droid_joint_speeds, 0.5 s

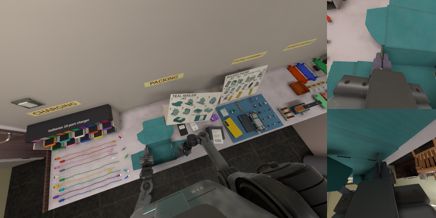R joints -14 4 6 68 -81 -52 119, 143 -119 886, -34 56 -76, -84 -54 -3, 6. L joints -32 6 -29 84 21 0 3, 271 105 910, 77 -12 -62, -16 -99 0, 6. Torso joints 741. Base. Head -20 69. Camera 213 -19 1848, 34 -12 -93, -34 -94 0

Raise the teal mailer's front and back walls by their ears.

[0.01, 0.00, 0.00, 0.00, -0.02, 0.00, 0.01, 1.00, 0.05, -0.03, 0.00, -0.24, 0.02, 0.36, 0.05, 1.00, -0.002, 0.000, 0.000, 0.000, 0.00, 0.00]
